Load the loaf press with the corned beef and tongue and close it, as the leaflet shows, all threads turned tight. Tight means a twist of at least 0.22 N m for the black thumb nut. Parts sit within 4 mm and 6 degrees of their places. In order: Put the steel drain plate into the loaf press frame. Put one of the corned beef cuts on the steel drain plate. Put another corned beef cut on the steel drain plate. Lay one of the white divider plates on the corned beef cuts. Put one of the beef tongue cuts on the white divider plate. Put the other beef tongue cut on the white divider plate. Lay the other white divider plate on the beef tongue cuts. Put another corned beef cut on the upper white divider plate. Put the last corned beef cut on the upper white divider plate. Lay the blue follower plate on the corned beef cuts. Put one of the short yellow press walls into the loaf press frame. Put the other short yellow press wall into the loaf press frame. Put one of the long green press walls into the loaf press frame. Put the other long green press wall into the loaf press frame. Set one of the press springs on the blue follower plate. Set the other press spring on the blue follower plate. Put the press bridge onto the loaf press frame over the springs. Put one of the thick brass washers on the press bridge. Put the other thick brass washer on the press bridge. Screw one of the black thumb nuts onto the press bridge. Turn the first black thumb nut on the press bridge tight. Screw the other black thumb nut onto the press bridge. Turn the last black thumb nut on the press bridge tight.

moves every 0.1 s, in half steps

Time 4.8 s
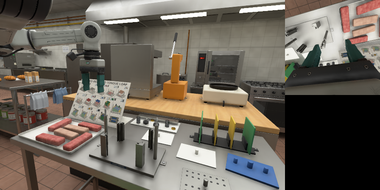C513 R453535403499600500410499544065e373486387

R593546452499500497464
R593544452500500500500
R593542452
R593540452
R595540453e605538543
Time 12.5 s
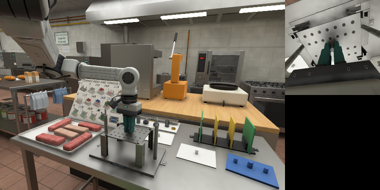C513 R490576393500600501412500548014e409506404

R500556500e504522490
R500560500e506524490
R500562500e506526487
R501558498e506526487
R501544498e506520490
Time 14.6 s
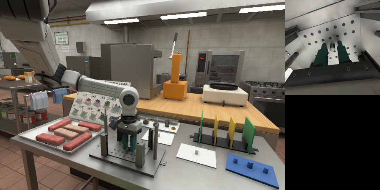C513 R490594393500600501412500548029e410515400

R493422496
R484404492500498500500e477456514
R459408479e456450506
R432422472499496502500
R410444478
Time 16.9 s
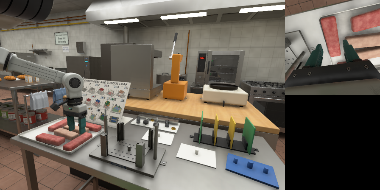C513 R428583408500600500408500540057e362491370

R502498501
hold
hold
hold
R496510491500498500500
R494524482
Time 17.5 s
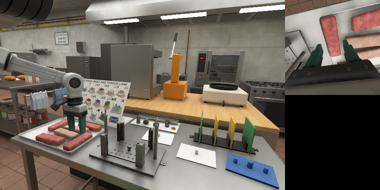C513 R428584408500600500408500540057e362492370

R493534472500498500500
R493538470500496500500e498516485
R493536477
R495532490
R499528494
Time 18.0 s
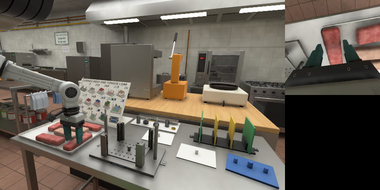C513 R426593402500600500407500538057e362496366

R499524497500500500460
R500516500500500500460
R500506500500500500460
R500500500500500500460
R500500500500500500460
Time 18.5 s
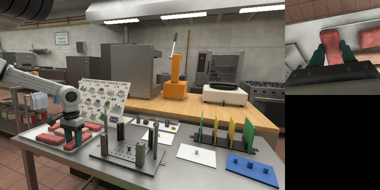C513 R426597402500600500407500538044e362498366

R500500500500500500490
R500500500500500500490
R500500500500500500490
R500500500500500500490
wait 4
R500480500
R500456500500502500500
R500432500500510500500
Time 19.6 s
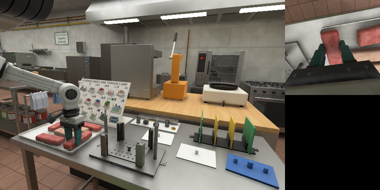C513 R426592402500600500408500538042e362496366

R500416500500520500500
R504408500500530500500
R509406501500536500500
R514408499500538500500e500422523
R521408501500538500500e497444512
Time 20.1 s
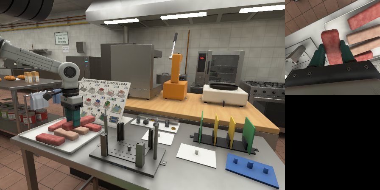C513 R427569402500600500421500562042e359478369

R528410501500540500500e503478507
R535414500500540500500e505500508
R548422502500538500500e514516523
R560430502500538500500e527524540
R572444502500540500500e543534557
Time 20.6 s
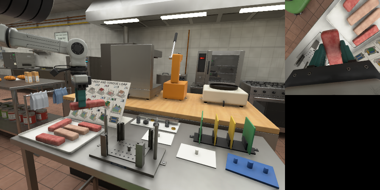C513 R438547402500600500448500586042e362478374

R581458503500540500500e555524571
R588476502501538498500e564506579
R592490503501538498500
R594502504500540500500
R592510503500540500500
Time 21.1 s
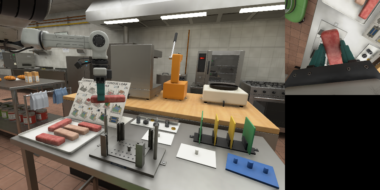C513 R461542403499600500482500598042e380481395

R589522501501538498500
R585534503501538498500
R575550504501538498500
R564562502498540499500e565530528
R547574501501540498500e549532516
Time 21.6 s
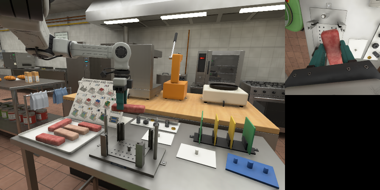C513 R483553404500600499519501598042e401487407

R531580500501536498500e534534507
R514568499501526498500e517530499
R504550500500518500500e507522497
R500524500e504512498
Re498504499
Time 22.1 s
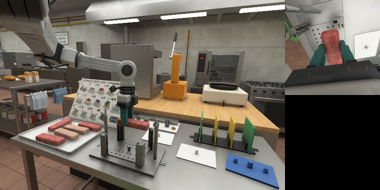C513 R487569404499600500540500592042e406494408

R498498499
hold
hold
hold
R501502498
R503506499
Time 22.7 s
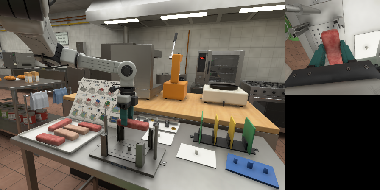C513 R487569404500600500539500592042e406494408

R503510499
R501514498
R499528497
R500544500
R500556500
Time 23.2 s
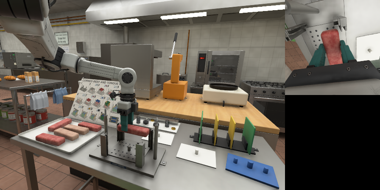C513 R487577404499600500539500592042e407498407

R500560500
R500562500e506530490
R500560500e508526491
R500544500
R500528500
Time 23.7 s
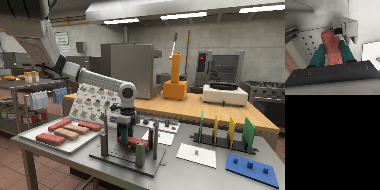C513 R487592404499600500539500592042e409506404

R498512499
hold
hold
R500498500
R501500498500500500514
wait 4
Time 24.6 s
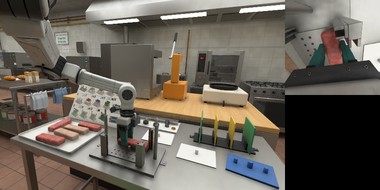C513 R487593404500600500539500592049e409507404

hold
R500496500
R499476502
R498454499
R493426493
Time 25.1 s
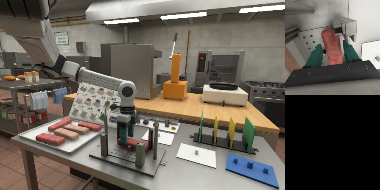C513 R487589404500600500539500592056e408504405

R484410483
R464414466500498500500e455452501
R444430449e440458487
R425452439498498499500e425466470
R411470443
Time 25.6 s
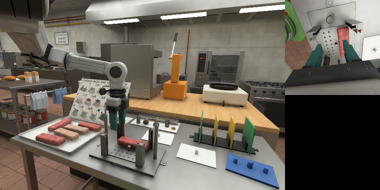C513 R475569394500600500538500592056e395493402

R401486455499496502500
R394494470
R391502490
R390506510500498500500
R393510526e418466405
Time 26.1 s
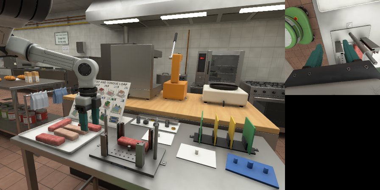C513 R448568389500600500536500593056e369484383

R395514537500498500500e431486401
R399516546e448486416
R403516551500498500500
R405518555500496500500
R405520555
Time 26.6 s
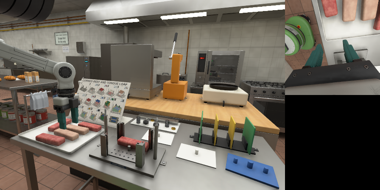C513 R421572401500600500534500594056e356479363

R404522553
R404524549500498500500
R405528540
R410530532502498501500
R432530519502498501500
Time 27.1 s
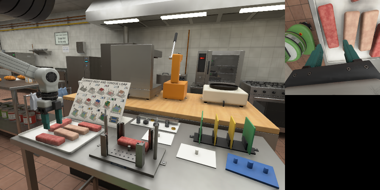C513 R396579412501600500533500594056e353480355

R457528509
R482516503
hold
R500500500
hold
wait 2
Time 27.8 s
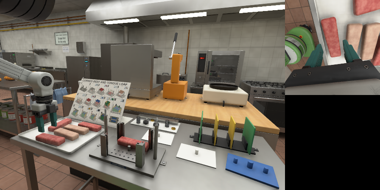C513 R390583414500600500532500595056e353482353

R512510496
R524522491
R534532486e510518518
R537536485
R529536487
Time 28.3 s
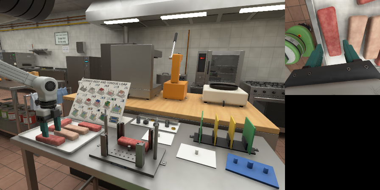C513 R397589411500600500532500595056e354486356

R519532493
R507528497
R503526499500500500460
R500516500500500500460
R500506500500500500460
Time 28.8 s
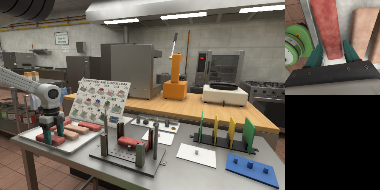C513 R399597410500600500532500595055e356491357

R500500500500500500460
R501500498500500500460
R500500500500500500490
R500500500500500500490
R500500500500500500490
R500500500500500500490
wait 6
R498500499
hold
hold
R500482500
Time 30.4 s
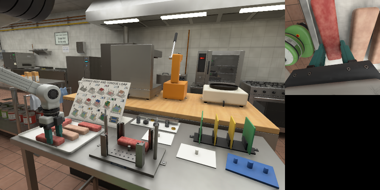C513 R399597410500600500532500595042e356491357

R501460498
R507438493
R516428482
R536430464500502500500
R556440447
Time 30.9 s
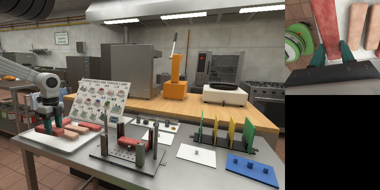C513 R403582406500600500533500595042e353482354

R572452441500502500500
R581460444499504502500e508488526
R589468451e513500541
R593474459498502499500e522516551
R598478466498502499500
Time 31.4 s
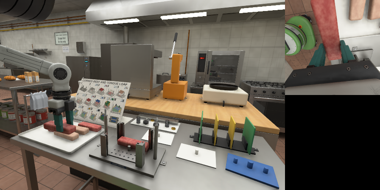C513 R424572393500600500535500594042e355480361

R601478473500504500500
R602480479
R602484483500502500500
R603486488500502500500
R607486491500504500500
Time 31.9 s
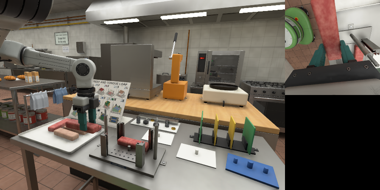C513 R451567387500600500537500593042e371491383

R606486492
R604486491500502500500
R605490490
R604494487501502498500
R599500484501504498500
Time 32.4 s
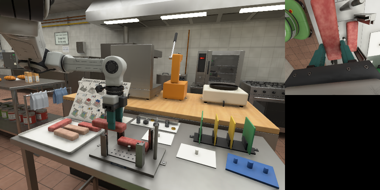C513 R480565385500600500539500592042e399501402

R590506483
R562516487500502500500
R531522491
R510516499
R503506499
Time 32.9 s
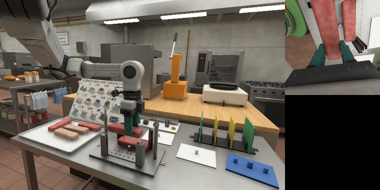C513 R494569382500600500540500592042e414507406

hold
hold
R498502499
R497506501
R499510502
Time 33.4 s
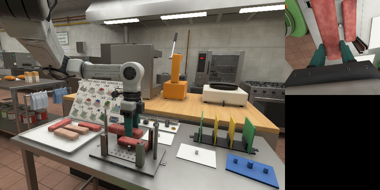C513 R493570382500600500540500591042e414507406

R500514500
R501528498
R500544500
R500556500
R500560500
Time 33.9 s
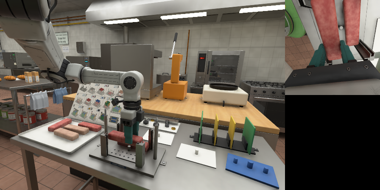C513 R494579382500600500540500591042e414512403

R500562500
R498558499
R498544499
R500528500
R500514500
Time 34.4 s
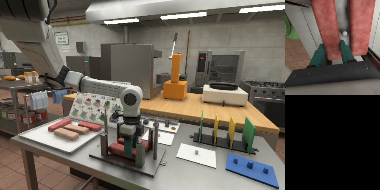C513 R493593382500600500540500591042e414517400

hold
hold
R500500500500500500514
hold
hold
hold
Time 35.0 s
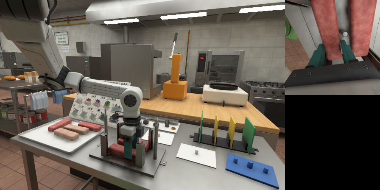C513 R493593382500600500540500591051e414517400

hold
hold
R500488500
R500466500
R502440504500506500472
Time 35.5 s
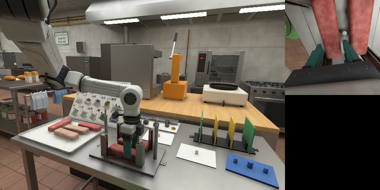C513 R494590382500600500540500591056e414516400

R508420510500518500500e511450532
R519416526500530500500
R533428546500538500500
R545448565499540502500
R553466575499538502500
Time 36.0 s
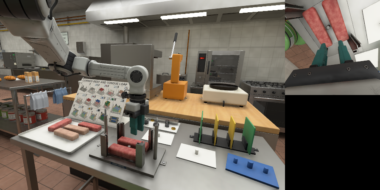C513 R500572391500600500563500577029e420502410

R557482580500538500500
R557494582501538498500
R556502584501540498500
R557508582501540498500
R557516580500540500500e561488507
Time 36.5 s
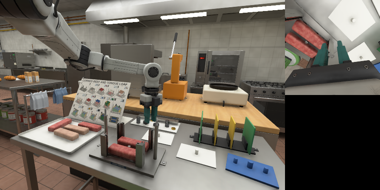C513 R515570413500600500586500550028e434497414

R555528578500538500500e566496503
R549546570501538498500e563510497
R540564557501538498500
R527568540503534499500
R513560520503526499500
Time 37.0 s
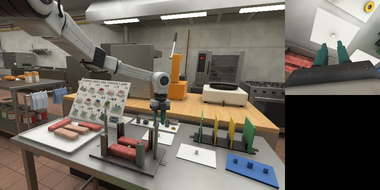C513 R527583429500600499598501518028e450500412

R502540508503516499500
R499518502
hold
hold
hold
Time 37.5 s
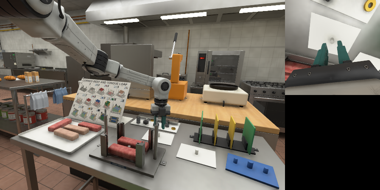C513 R528588431500600500599500511028e452502411

R498516499
R498530499
R499538497
R498534499
R498532499
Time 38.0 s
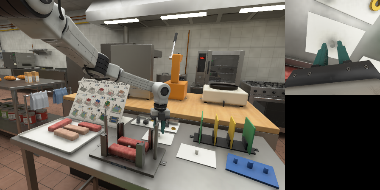C513 R527595430500600500599500511028e453506409

R500526500500500500472
R500516500
hold
hold
R500500500
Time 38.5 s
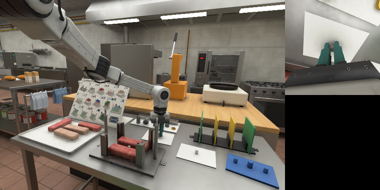C513 R527599430500600500599500511014e454508408

hold
hold
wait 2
R500478500e495482509
R500450500
R500418500
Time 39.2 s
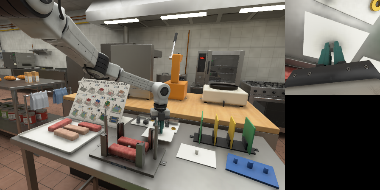C513 R527592430500600500599500511013e453505410

R501400498
R500386500e478440524
R497386498e479438522
R484394483e467442520
R465406465498502499500e450450516
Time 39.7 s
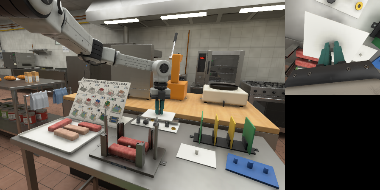C513 R525564428500600500599500511013e446491416

R446422446
R435436434499502502500
R429450428499502502500
R427458424e428478495
R423464422e430478492
